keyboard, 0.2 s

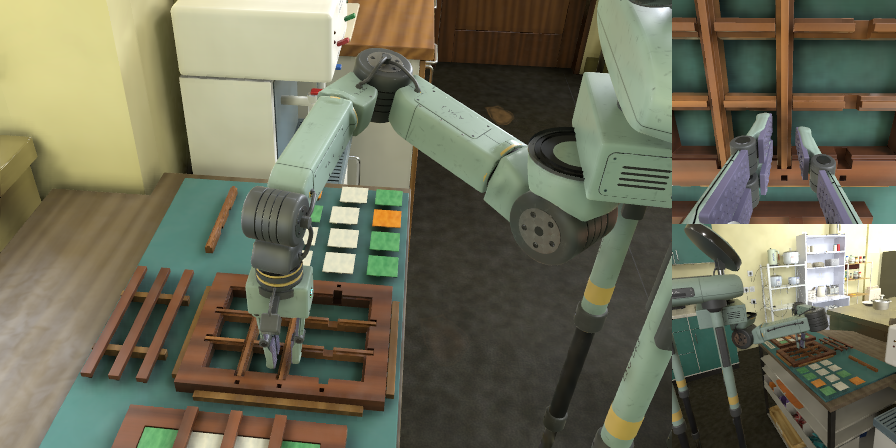R -74 743 681, 0 100 0, 99 0 -12, 21. Base. Camera 1557, 0 60 80, 100 0 0

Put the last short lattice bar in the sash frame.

> a7 r9 w14
